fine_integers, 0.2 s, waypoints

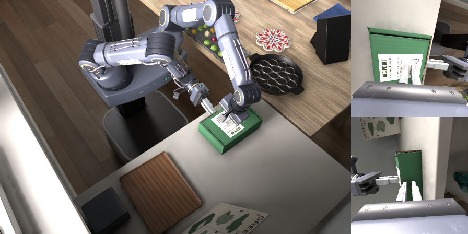R 475 86 46, 97 -3 -26, -26 0 -97, 12. L 549 87 80, -29 0 -96, -96 0 29, 6. Base. Camera 957 -467 1034, -46 34 -82, 61 79 -1
47461,8615,4579,-13904,14189,-11030,1198,54926,8680,7969,20629,-20635,-3036,640,0,0,0

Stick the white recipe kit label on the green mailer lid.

47662,8605,4572,-13909,14199,-11023,1218,52061,8668,7388,20467,-20517,-3325,716,2,2,0
